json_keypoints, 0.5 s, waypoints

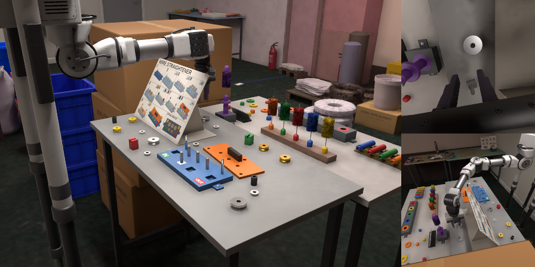R 817 249 88, -1 0 -100, -99 -11 1, 33. Base. Camera -27 -1035 550, 50 78 -38, 84 -55 0
{"arm": {"points": [817.8, 248.9, 208.2, 843.1, 252.0, 88.1, 790.9, 246.4, 88.4]}, "base": [0.0, 0.0, 0.000]}

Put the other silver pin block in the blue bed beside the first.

{"arm": {"points": [815.2, 312.7, 188.9, 840.9, 316.9, 68.8, 788.7, 310.7, 69.0]}}
